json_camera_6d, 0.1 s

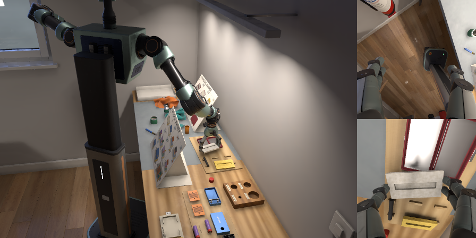R 192 169 1787, -1 87 48, 88 -22 42, 107, tips 0 -65 146, 12 59 146, -12 59 146. L -579 -326 1987, -1 87 48, 93 18 -31, 126, tips 0 75 145, 12 -74 147, -12 -74 147. Base. Camera 1061, 1 -87 -49
{"right": {"position": [0.192, 0.169, 1.787], "rotation": [-0.474, -0.431, 0.768, 0.880, -0.222, 0.419], "gripper": 0.107, "thumb": [0.000, -0.065, 0.146], "index": [0.012, 0.059, 0.146], "middle": [-0.012, 0.059, 0.146]}, "left": {"position": [-0.579, -0.326, 1.987], "rotation": [0.360, -0.448, 0.818, 0.933, 0.183, -0.310], "gripper": 0.126, "thumb": [0.000, 0.075, 0.145], "index": [0.012, -0.074, 0.147], "middle": [-0.012, -0.074, 0.147]}, "base": [0.000, 0.000, 0.000]}

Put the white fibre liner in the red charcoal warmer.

{"right": {"position": [0.189, 0.163, 1.794], "rotation": [-0.613, -0.388, 0.689, 0.790, -0.290, 0.540], "gripper": 0.092, "thumb": [0.000, -0.052, 0.147], "index": [0.012, 0.049, 0.147], "middle": [-0.012, 0.049, 0.147]}, "left": {"position": [-0.579, -0.325, 1.987], "rotation": [0.360, -0.449, 0.818, 0.933, 0.183, -0.310], "gripper": 0.126, "thumb": [0.000, 0.075, 0.145], "index": [0.012, -0.074, 0.147], "middle": [-0.012, -0.074, 0.147]}, "base": [0.000, 0.000, 0.000]}
